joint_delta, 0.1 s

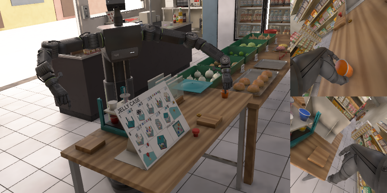R joints 100 69 -111 63 124 -51 -43, 574 -497 228, 0 0 -100, 91 43 0, 47, tips 13 -2 104, 13 80 105, 5 36 62, -8 34 55, -18 33 50. L joints 59 67 -88 47 142 -46 -78, 502 550 51, 0 0 -100, -87 50 0, 37, tips 13 -5 104, 13 -73 106, 5 -37 63, -8 -34 55, -18 -33 50. Torso joints 776. Base. Camera 1938 -617 763, -86 35 -37, 40 91 -8

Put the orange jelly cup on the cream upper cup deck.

Rt500500500i501500500m500500500r500500499l500500500 L495497502495503501495495t500497500i500504500m500500500r500500500l500500499 B500500500
